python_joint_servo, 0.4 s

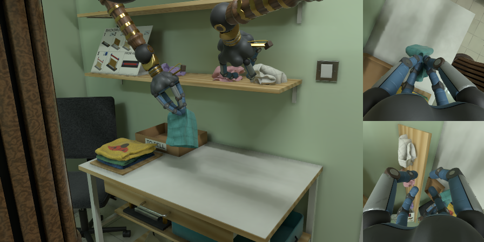R joints 64 93 -105 138 27 -61 -52, 683 -204 478, 77 16 -61, -57 61 -56, 49, tips 0 -34 179, 35 0 179, 0 34 179, -35 0 179. L joints 26 113 -145 112 -2 0 -120, 652 70 294, 19 -49 -85, -38 -83 40, 2, tips 0 9 181, 12 -3 182, 2 -13 180, -11 1 181. Torso joints 521. Base. Camera -357 -725 617, 76 59 -28, 61 -79 -4
right.servo_j([1.118, 1.617, -1.841, 2.405, 0.463, -1.062, -0.904])
right.gripper.move(0.049)
right.move_thumb(0.000, -0.034, 0.179)
right.move_index(0.035, 0.000, 0.179)
right.move_middle(0.000, 0.034, 0.179)
right.move_ring(-0.035, 0.000, 0.179)
left.servo_j([0.448, 1.974, -2.538, 1.946, -0.036, 0.006, -2.093])
left.gripper.move(0.002)
left.move_thumb(0.000, 0.009, 0.181)
left.move_index(0.012, -0.003, 0.182)
left.move_middle(0.002, -0.013, 0.180)
left.move_ring(-0.011, 0.001, 0.181)
torso.move(0.521)
base.move(0.000, 0.000, 0.000)

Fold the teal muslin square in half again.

right.move_index(0.034, 0.000, 0.179)
right.move_middle(0.000, 0.035, 0.179)
right.move_ring(-0.034, 0.000, 0.179)
left.servo_j([0.397, 2.021, -2.551, 2.020, 0.308, -0.160, -2.182])
left.gripper.move(0.000)
left.move_thumb(0.000, -0.020, 0.162)
left.move_index(-0.029, 0.000, 0.153)
left.move_middle(0.000, 0.024, 0.154)
left.move_ring(0.027, 0.000, 0.153)
